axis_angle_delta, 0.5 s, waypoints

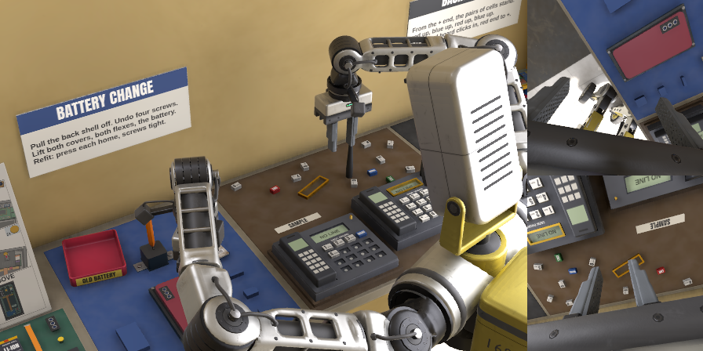R 461 -210 172, 0 0 -100, 37 93 0, 34. L 410 280 186, 0 0 -100, 45 -89 0, 110. Base. Camera -405 1052 1235, 52 -61 -60, -77 -64 -1

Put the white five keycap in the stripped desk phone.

right position: -1.8 -13.3 -0.5; rotation: -0.01 -0.01 -1.00 8.3
left position: 0.0 0.0 0.0
base: 0.0 0.0 0.0
